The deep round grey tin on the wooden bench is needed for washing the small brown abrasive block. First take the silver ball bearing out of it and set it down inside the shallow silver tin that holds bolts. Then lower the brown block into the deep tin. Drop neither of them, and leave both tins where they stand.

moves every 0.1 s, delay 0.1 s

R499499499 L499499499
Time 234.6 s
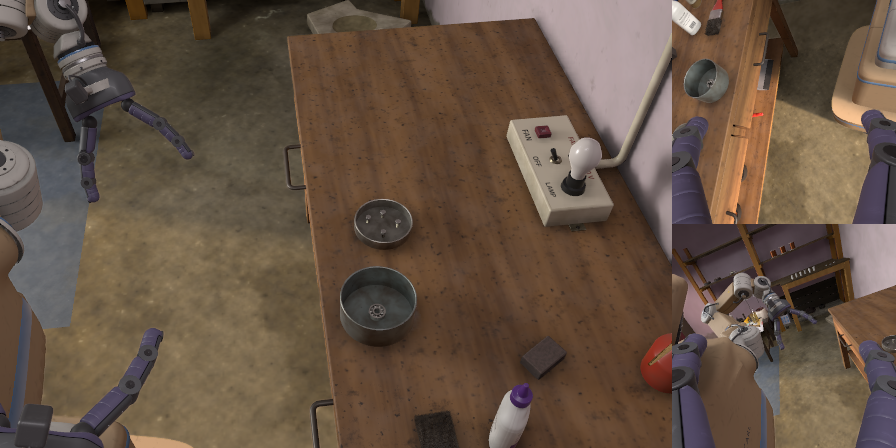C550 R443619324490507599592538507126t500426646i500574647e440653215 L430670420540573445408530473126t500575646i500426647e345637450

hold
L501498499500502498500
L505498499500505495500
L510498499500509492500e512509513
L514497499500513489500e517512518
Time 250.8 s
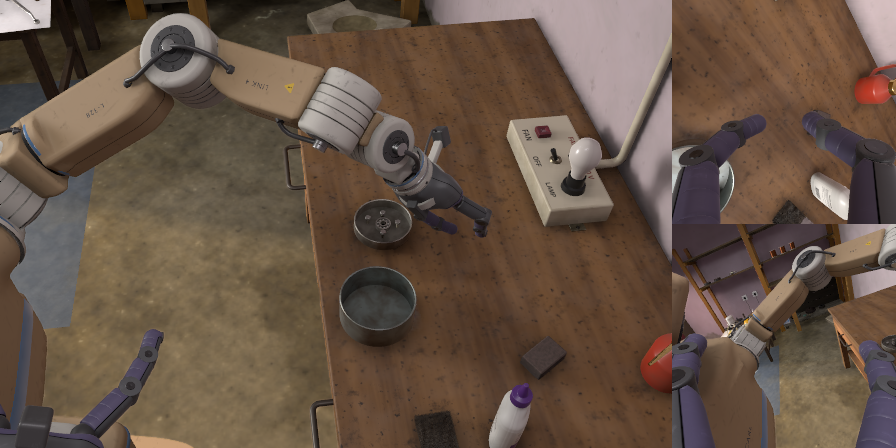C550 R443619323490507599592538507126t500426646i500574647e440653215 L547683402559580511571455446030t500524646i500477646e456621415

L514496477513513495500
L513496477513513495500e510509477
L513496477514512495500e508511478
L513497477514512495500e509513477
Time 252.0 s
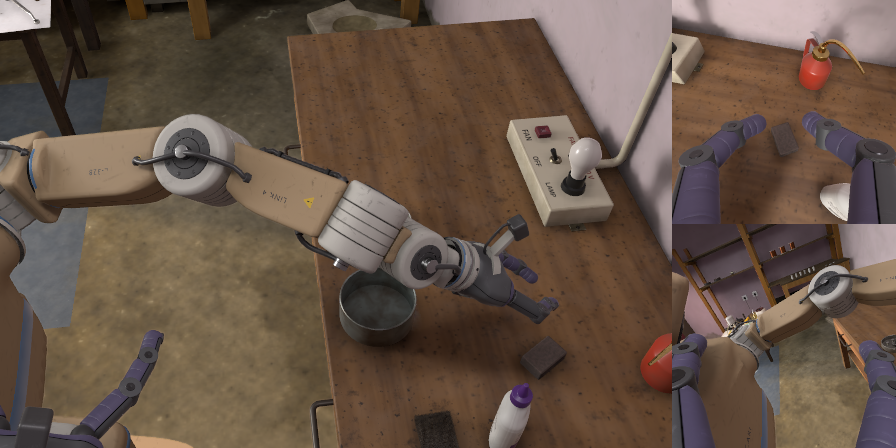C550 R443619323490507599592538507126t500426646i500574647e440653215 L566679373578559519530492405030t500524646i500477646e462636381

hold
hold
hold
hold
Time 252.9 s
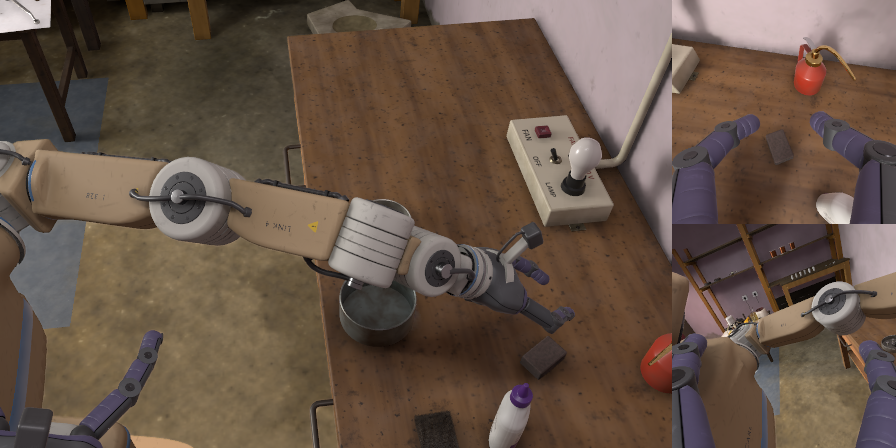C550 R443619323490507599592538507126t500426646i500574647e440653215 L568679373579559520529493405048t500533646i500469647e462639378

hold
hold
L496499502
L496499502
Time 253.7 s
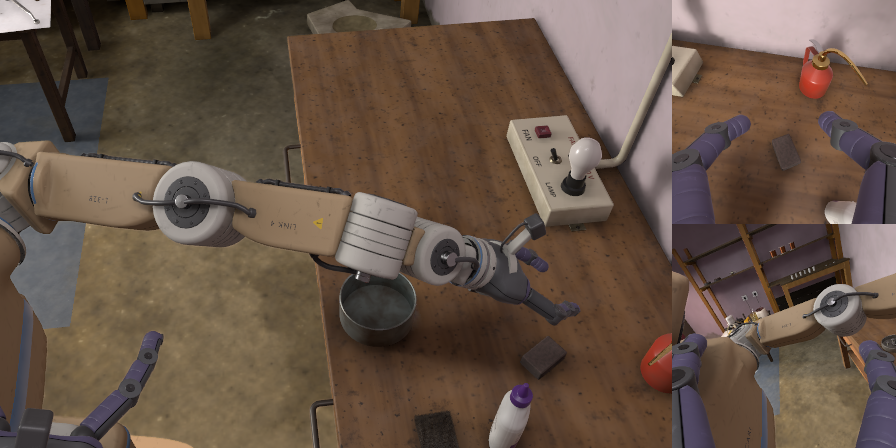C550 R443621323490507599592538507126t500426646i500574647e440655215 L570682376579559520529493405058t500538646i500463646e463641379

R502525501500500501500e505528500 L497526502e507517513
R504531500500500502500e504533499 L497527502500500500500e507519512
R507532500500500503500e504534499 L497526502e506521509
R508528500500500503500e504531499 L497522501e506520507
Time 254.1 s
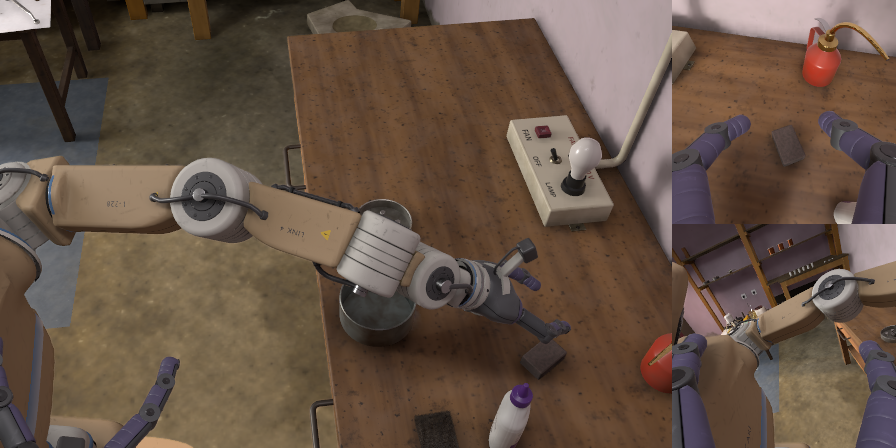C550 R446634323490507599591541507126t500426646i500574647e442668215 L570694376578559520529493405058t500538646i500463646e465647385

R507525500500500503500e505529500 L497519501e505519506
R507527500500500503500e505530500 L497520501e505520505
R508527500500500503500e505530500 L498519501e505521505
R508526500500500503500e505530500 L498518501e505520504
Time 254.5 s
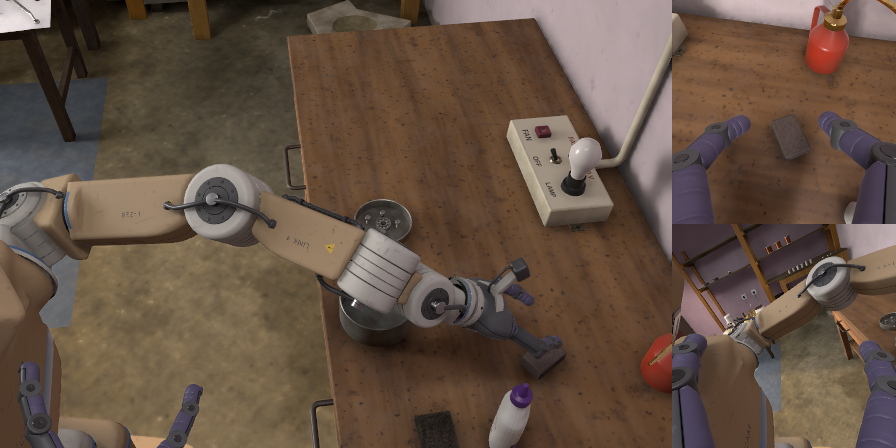C550 R449645323490506599589545507126t500426646i500574647e444679215 L570702376578559520529493405058t500538646i500463646e467654389

R507526500500500503500e505530500 L498517502e505520505
R506522500500500503500e506526500 L498513501e504517504
R503513500e505518501
Re503508501 L498498501500500499500
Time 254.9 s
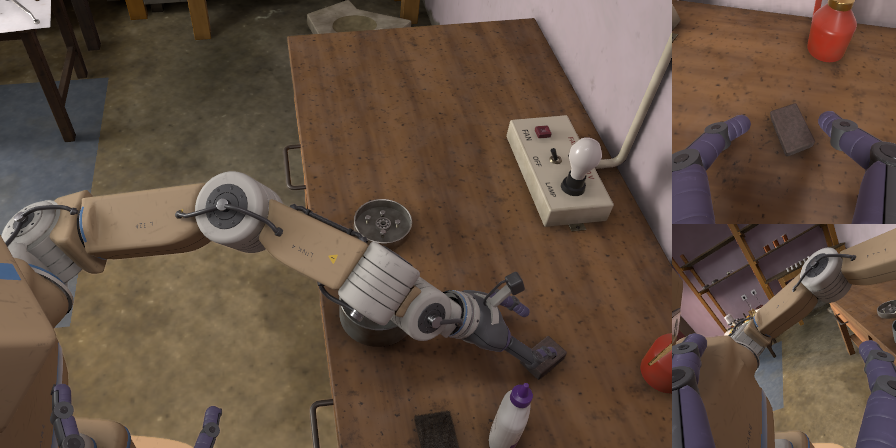C550 R452654323489505599587549507126t500426646i500574647e446688215 L570708376578559520529493405058t500538646i500463646e469659391

hold
hold
hold
L498501500
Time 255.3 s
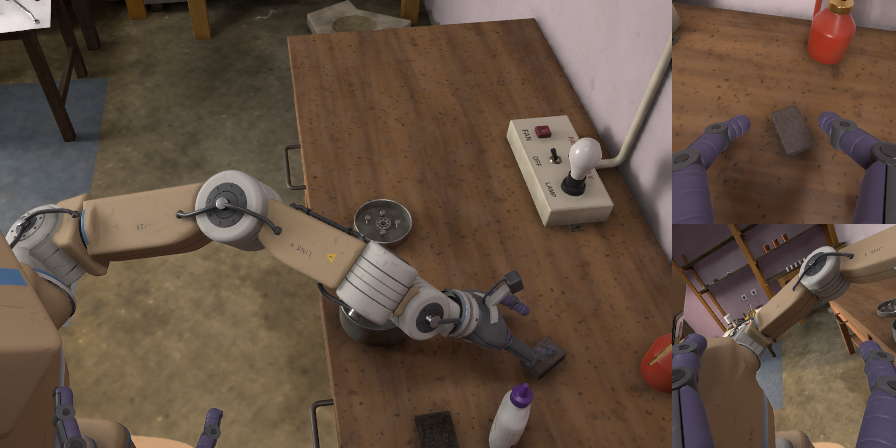C550 R452655322489505599587548507126t500426646i500574647e447689215 L570707376579558520529493405058t500538646i500463646e469659392

L500504500499500501500t500497500i500504500
L505510498499499501500t500490498i500514498
L509517497498498502500t500496499i500506499
L511522497498497502500t500501500i500498500
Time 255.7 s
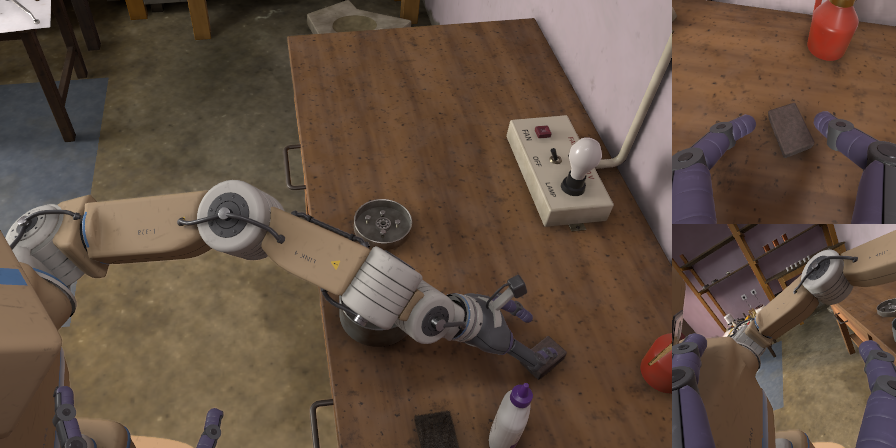C550 R452655323489505599587548507126t500426646i500574647e446689215 L571710376578559520530493405044t500532645i500471646e469661390

L509523498498497501500i500494501
L505522498e497539464
L500517500e497528480
L498513500e500515495
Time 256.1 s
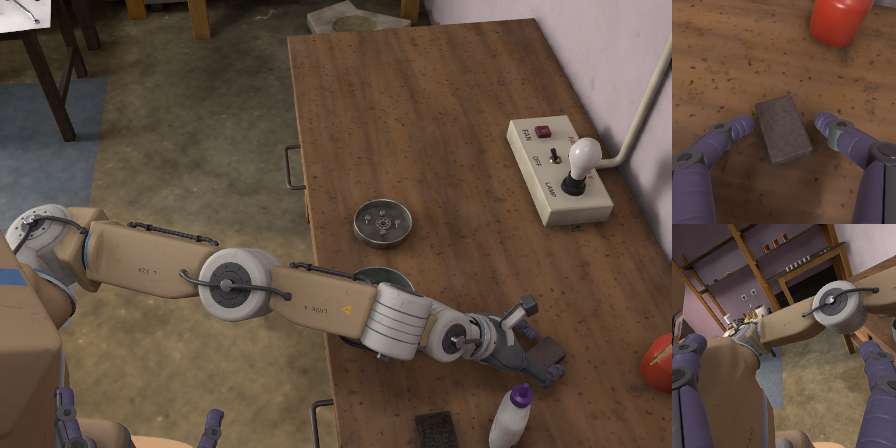C550 R452655322489505599587548507126t500426646i500574647e446689215 L575720374576562521533491406051t500534646i500467646e469675376

L497510502e502506504
Le501503505
hold
hold
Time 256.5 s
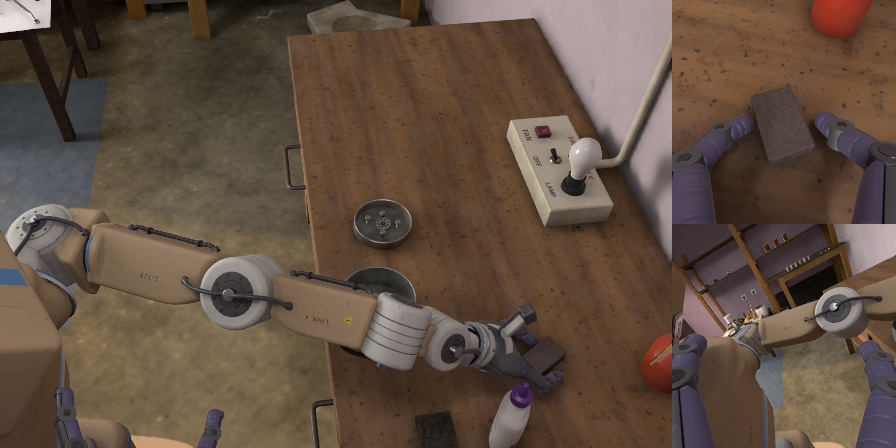C550 R452655322489505599587548507126t500426646i500574647e446689215 L576723374576561521533491406051t500535646i500466646e469678375

hold
hold
L494500503t500495500i500505500
L494499503
L494497503t500495500
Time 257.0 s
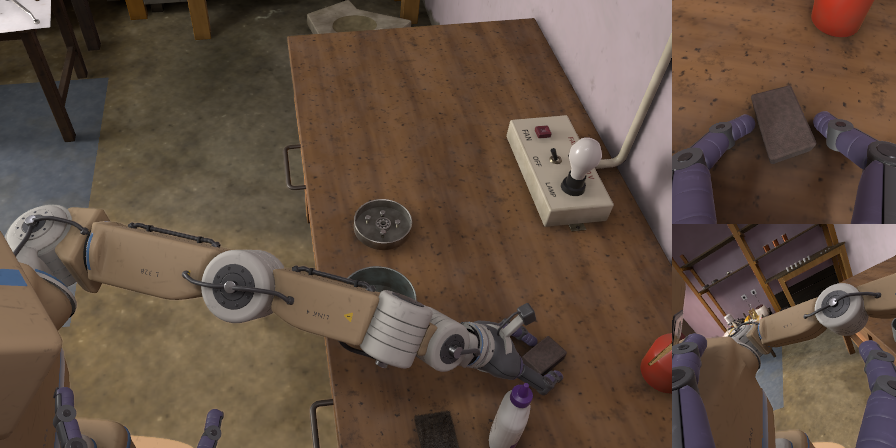C550 R452655322489505599587548507126t500426646i500574647e446689215 L575723375576561521533491406047t500532646i500469646e469677377

Lt500495500i500504500
Lt500495500i500504500
Lt500495500i500504500
Lt500498500
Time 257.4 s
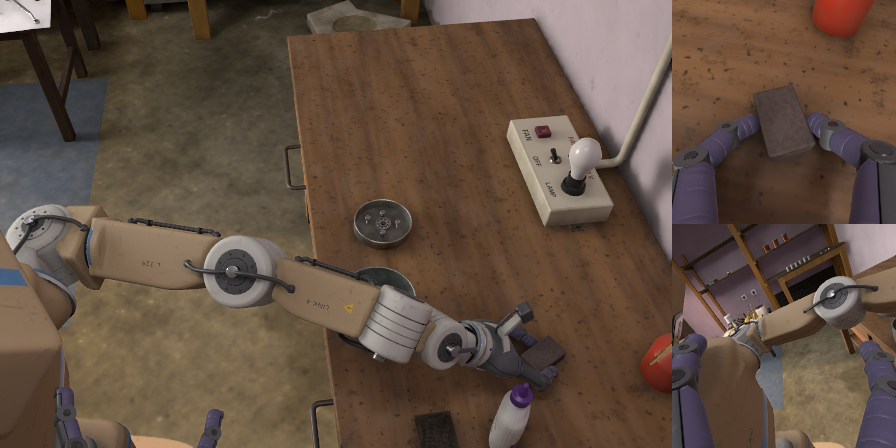C550 R452655322489505599587548507126t500426646i500574647e446689215 L575723375576561521533491406037t500526646i500472647e470674380

L496498502500500501500t500494498i500511497
L493493504500501501500t500489496i500518494
L487487505500504501500t500488496i500520494
L479486506499509501500t500487496i500520494e503473559
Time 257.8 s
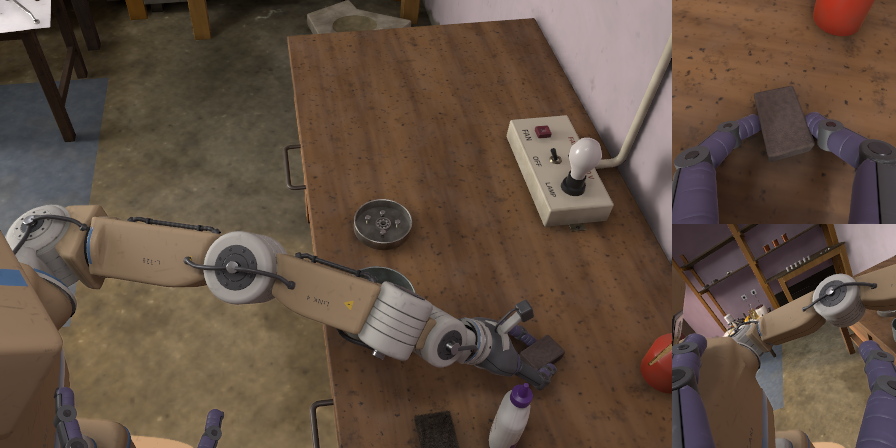C550 R452655322489505599587548507126t500426646i500574647e446689215 L574722375576562520532491406034t500525645i500474646e470673381

L472491504499513501500
L469494502499516501500
L465496499499518501500
L464499496499519500500
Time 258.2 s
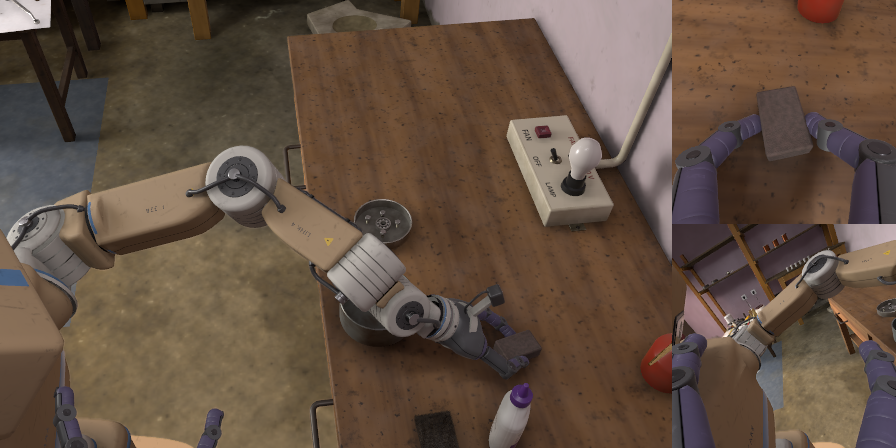C550 R452655322489505599587548507126t500426646i500574647e447689215 L563718376578562506514491401032t500524645i500475646e469662406

L463501493500519499500
L466503490500515499500
L469505489
L477508491
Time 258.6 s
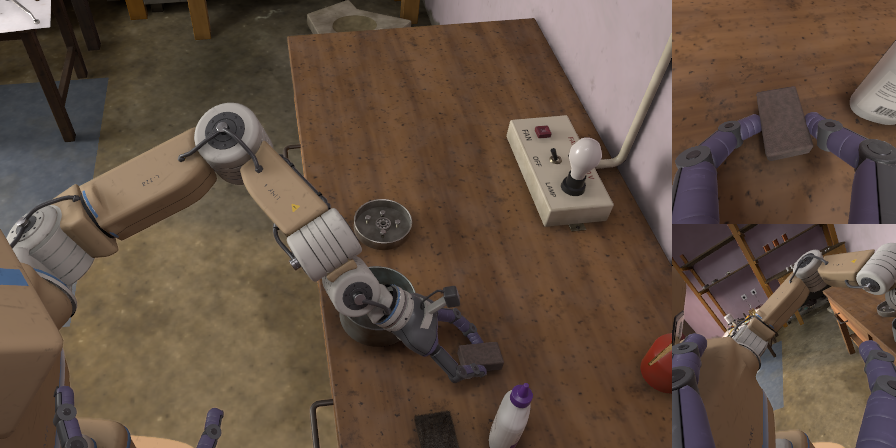C550 R452655323489505599587548507126t500426646i500574647e447689215 L549719373578561488491491401032t500524645i500475646e464660424

L486510495
L494508498
hold
L498499500500501500500
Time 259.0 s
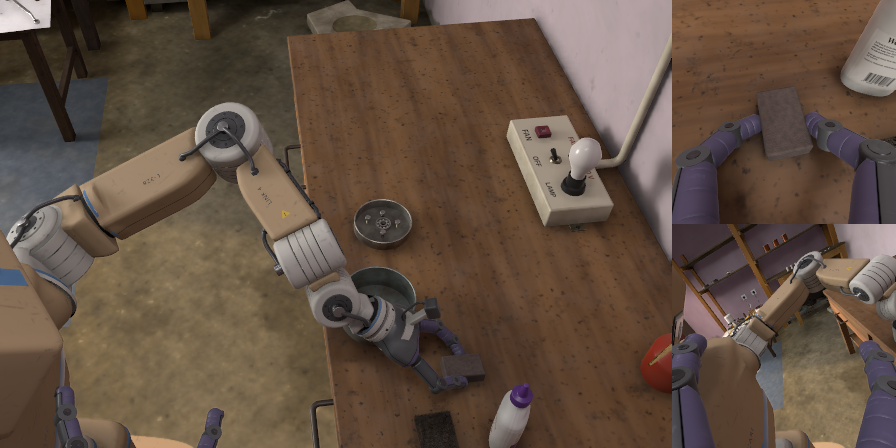C550 R452655323489505599587548507126t500426646i500574647e447689215 L544723371578561487491491401032t500524645i500475646e463661425

hold
hold
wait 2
L500498500
L501499501
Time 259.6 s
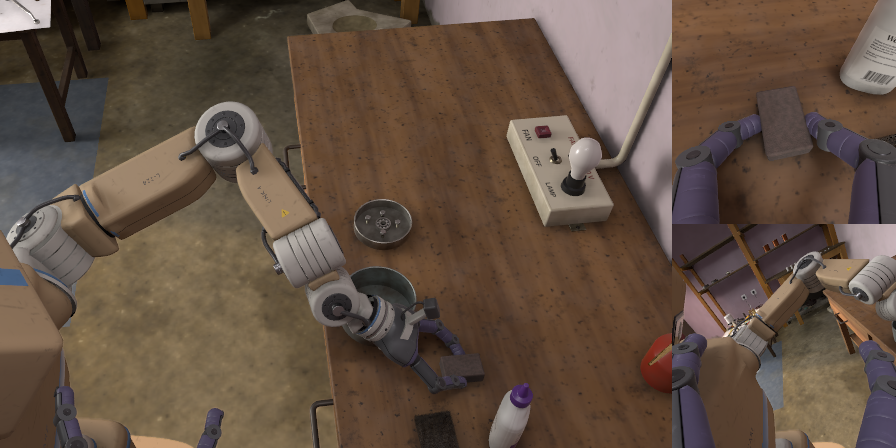C550 R452655323489505599587548507126t500426646i500574647e447689215 L544723371578561487490491401032t500524645i500475646e463661426

hold
hold
hold
Lt500494499i500510498
Lt500499500i500501500
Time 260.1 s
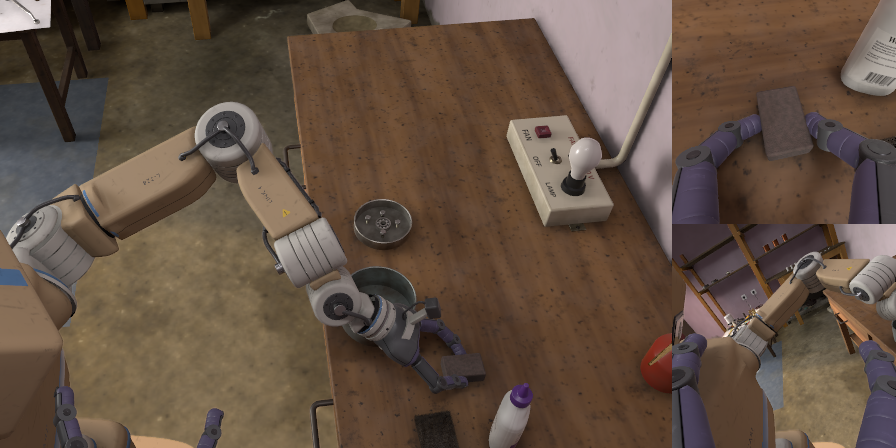C550 R452655323489505599587548507126t500426646i500574647e447689215 L544723371578561487490491401032t500524645i500475646e463661426

Lt500502500i500498500
Lt500504500i500496500
Lt500506500i500494500
Lt500506500i500494500
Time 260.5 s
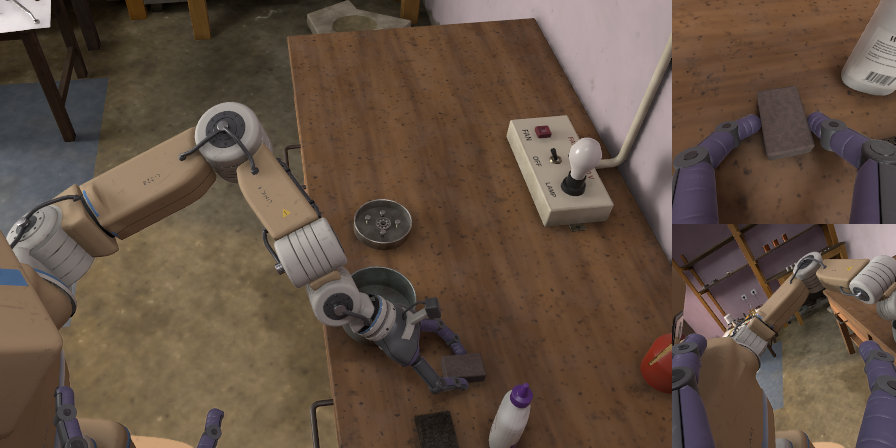C550 R452655323489505599587548507126t500426646i500574647e447689215 L544723371578561487490491401042t500529646i500471646e463661426

Lt500504500i500497500
hold
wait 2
L500498500500499503500
L501497499501498509500
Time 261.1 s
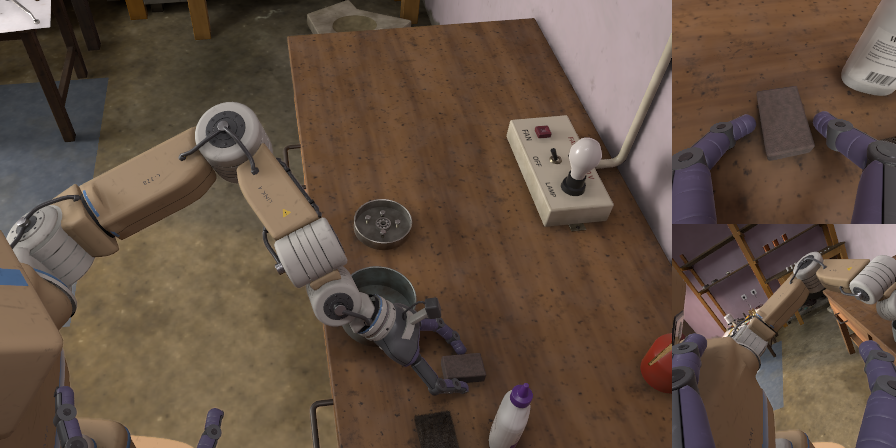C550 R452655323489505599587548507126t500426646i500574647e447689215 L544723371578562487490491401048t500533646i500468646e463661425

L501496498502497514500i500499500
L501496499502496516500
L500496500502495517500
L501496500502495517500
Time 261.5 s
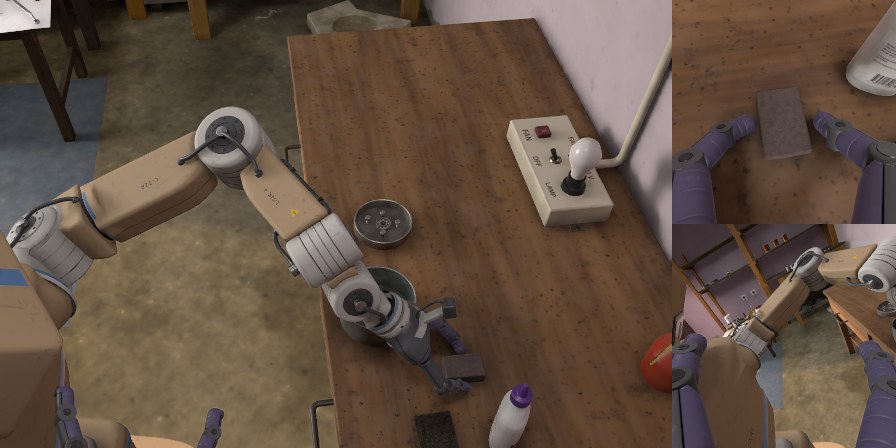C550 R452655323489505599587548507126t500426646i500574647e447689215 L545723371565576492497492400049t500533646i500467646e465657416

L501496500503495516500
L501497500503495516500
L500498500503495515500
L499502502503495515500e504512436
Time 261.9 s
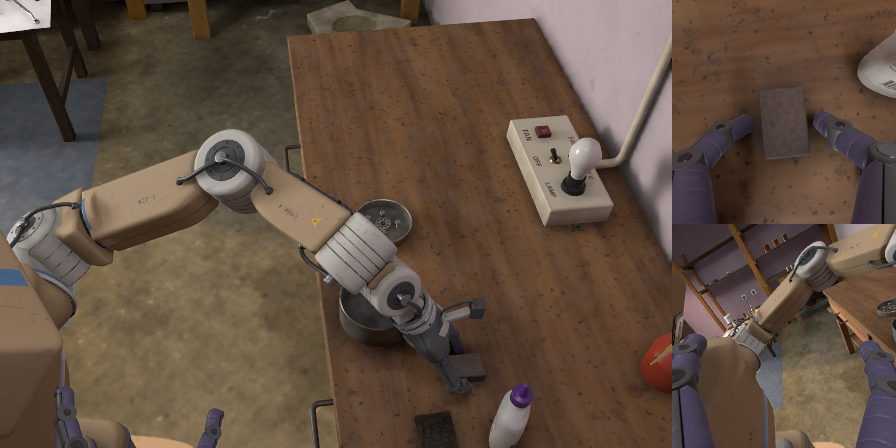C550 R452655323489505599587548507126t500426646i500574647e447689215 L545723371548588498504495400049t500533646i500467646e467656404

L500499501503496512500
L500493497
Li500499501
hold
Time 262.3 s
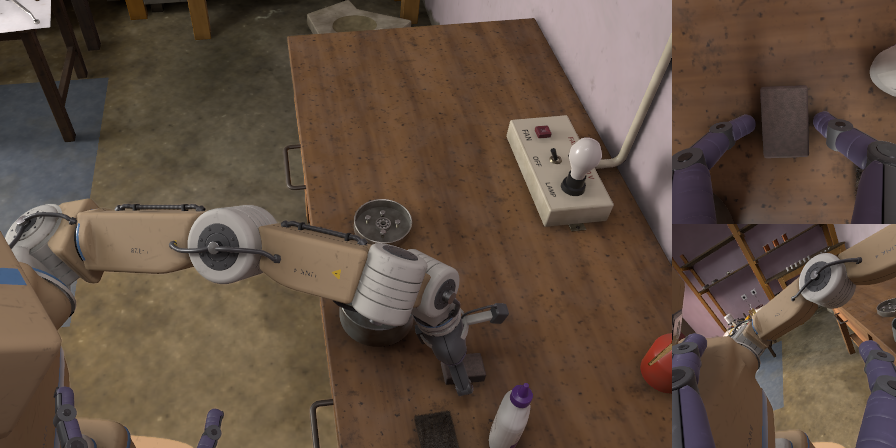C550 R452655322489505599587549507126t500426646i500574647e446689215 L545722370533594503509500400049t500533646i500468646e467662380

hold
hold
hold
Lt500495500i500505500
hold
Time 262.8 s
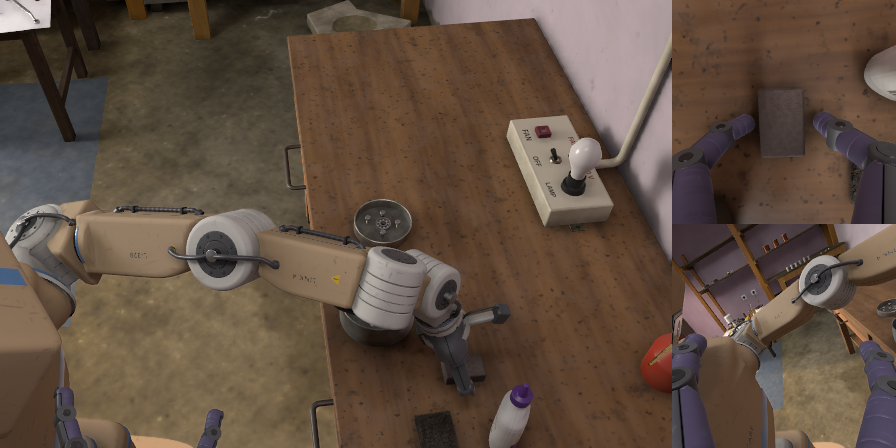C550 R452655322489505599587548507126t500426646i500574647e446689215 L546722370533594503509500400047t500532646i500468647e467661380

Lt500495500i500505500
Lt500495500i500505500
Lt500496500i500505500
Lt500496500i500506500
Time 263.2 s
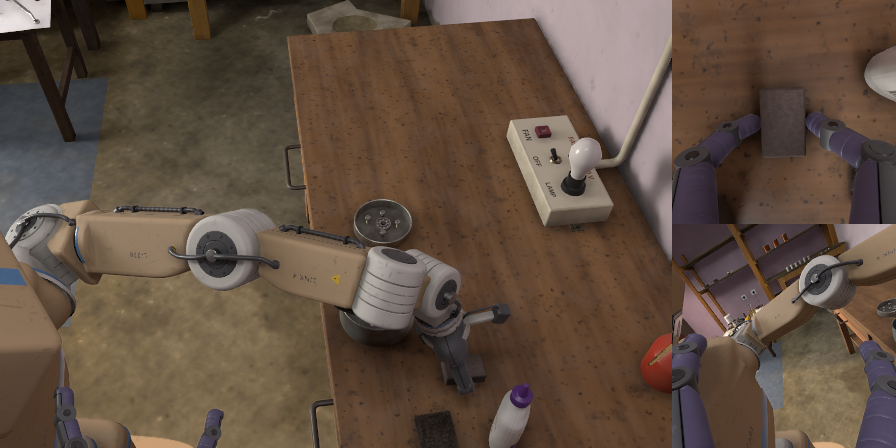C550 R452655322489505599587548507126t500426646i500574647e446689215 L546722371533594503510500400035t500526646i500474647e467661380

Lt500498500i500504499
Lt500493498i500512496
Lt500488496i500518493
Lt500487495i500519493
Lt500486496i500519494
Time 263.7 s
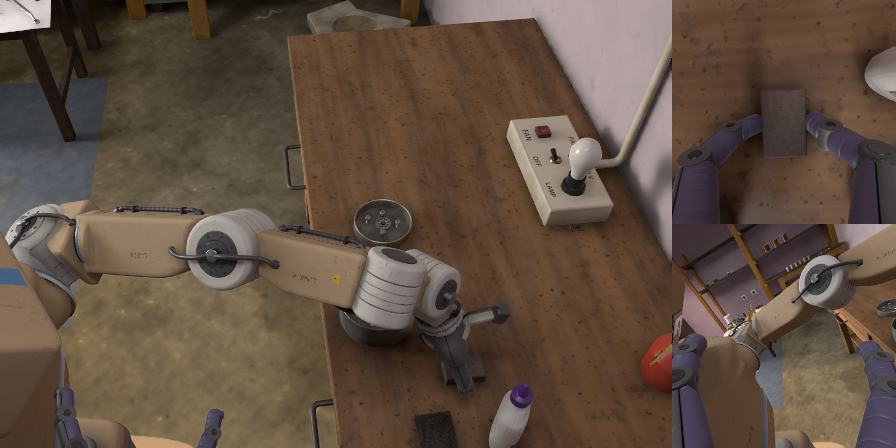C550 R452655322489505599587548507126t500426646i500574647e446689215 L546722371533594503510500400032t500525646i500476646e467661380

hold
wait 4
L497494501
L497485501
L495473503
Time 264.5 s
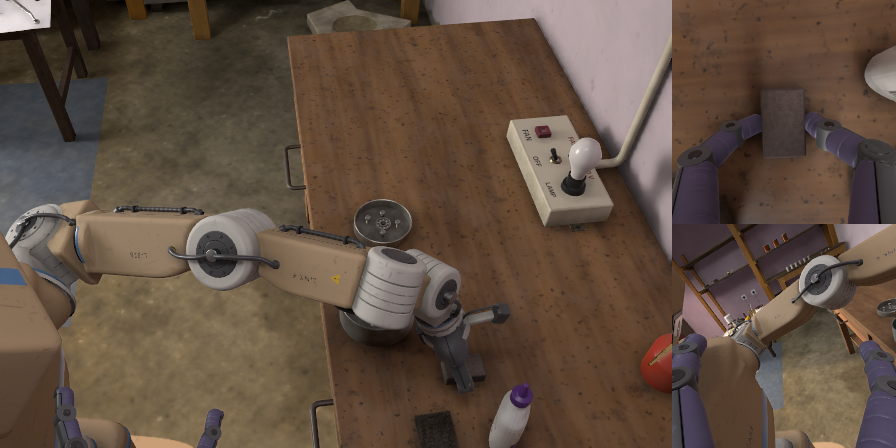C550 R452655322489505599587548507126t500426646i500574647e446689215 L546721371533594503510500400031t500524646i500476646e467660379

L491463506
L483464516e491467522
L471473527e488456552
L462484534e485461573
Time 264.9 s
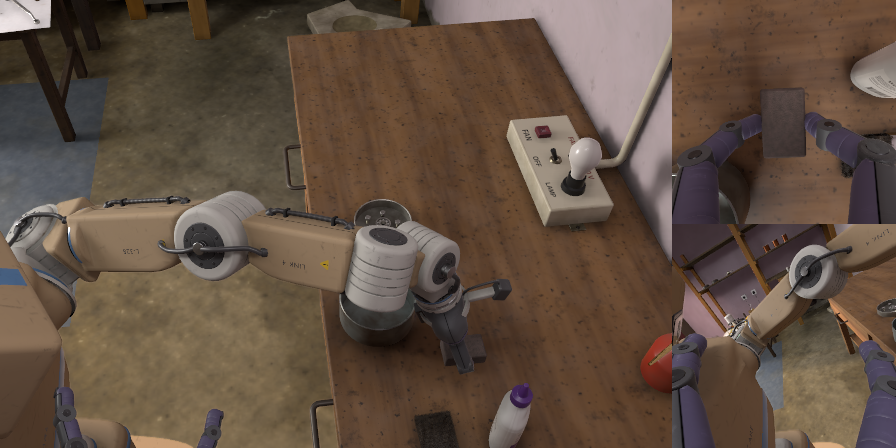C550 R452655322489505599587548507126t500426646i500574647e447689215 L542708375534594504510500400031t500524646i500476646e463647389

L458493535e483476572
R499499501 L458501535
L461503533
L467504529
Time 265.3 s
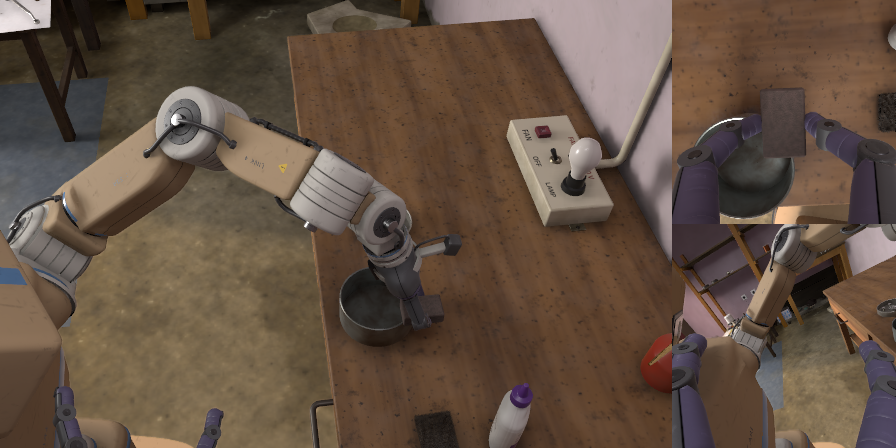C550 R452655323489505599587548507126t500426646i500574647e446689215 L526705389535594503510500400031t500524646i500476646e455639418

L476503520
L485502512
hold
L497499501
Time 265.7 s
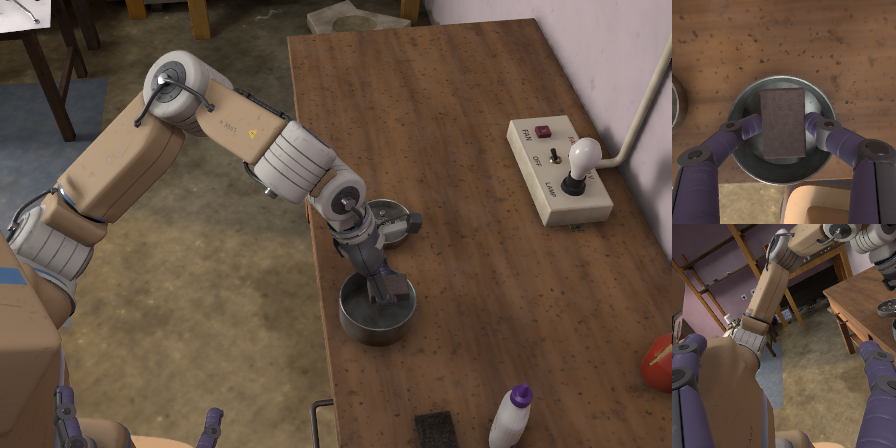C550 R452655323489505599587548507126t500426646i500574647e447689215 L518706396534594503510500400031t500524646i500476646e451639426

hold
hold
L499507499
L499515498
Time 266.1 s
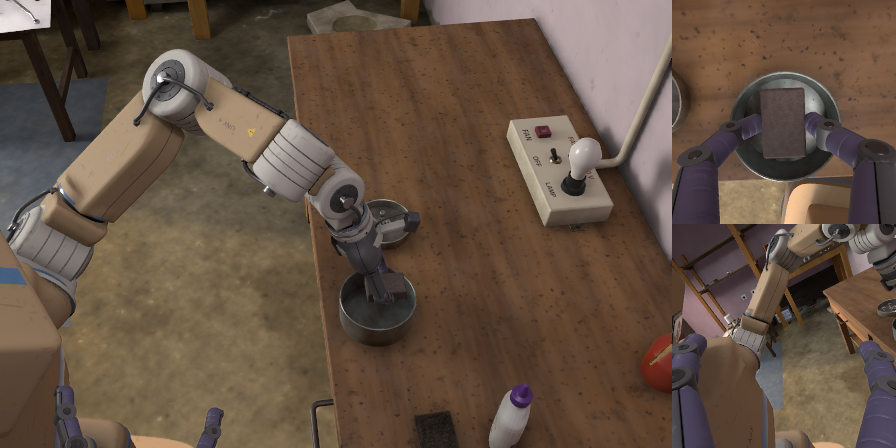C550 R452655323489505599587548507126t500426646i500574647e447689215 L518706397534594503510500400031t500524646i500476646e451639426

L499522498
L498525499
L499521499
L499516500
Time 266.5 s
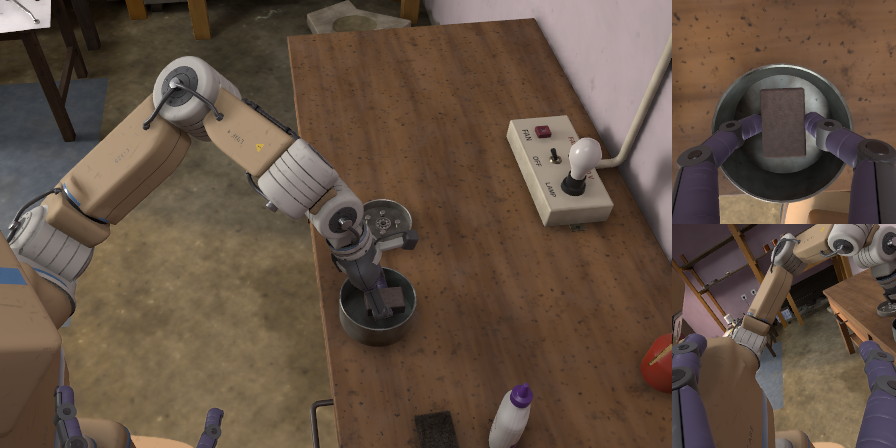C550 R452655323489505599587548507126t500426646i500574647e447689215 L518717396533594503510500400031t500524646i500476646e454645428

L499510500
L498508500
L499504500
hold
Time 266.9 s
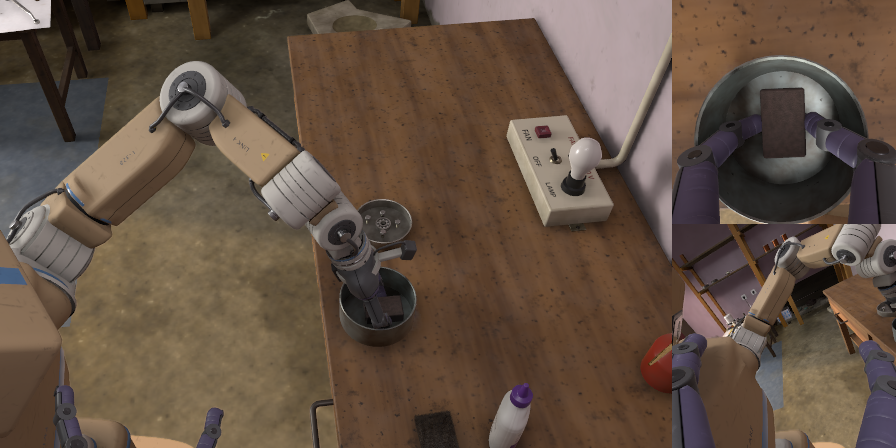C550 R452655323489505599587548507126t500426646i500574647e447689215 L518721396534594503509500400031t500524646i500476646e454646429

hold
hold
Lt500493498i500510498
Lt500501500i500501500
Lt500502500i500498500
